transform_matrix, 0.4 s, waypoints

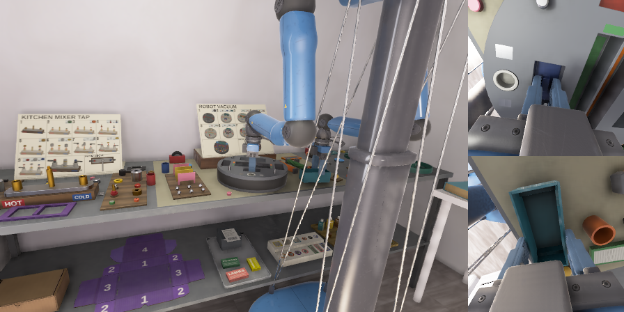R 261 -99 64, 0 0 -100, 98 -17 0, 57. L 307 218 73, 0 -1 -100, 91 -41 0, 16. Base. Camera -625 632 422, 91 -32 -28, -32 -95 4
right matrix: 0.174 0.985 0.004 0.261 0.985 -0.174 0.001 -0.099 0.001 0.004 -1.000 0.064; gripper: 0.057
left matrix: 0.414 0.910 -0.004 0.307 0.910 -0.414 -0.012 0.218 -0.013 0.001 -1.000 0.073; gripper: 0.016
base: 0.000 0.000 0.000

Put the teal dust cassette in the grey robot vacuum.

right matrix: 0.182 0.983 0.000 0.274 0.983 -0.182 -0.006 -0.092 -0.006 0.001 -1.000 0.144; gripper: 0.050
left matrix: 0.413 0.911 -0.001 0.307 0.911 -0.413 -0.019 0.218 -0.018 0.007 -1.000 0.115; gripper: 0.036
base: 0.000 0.001 0.000
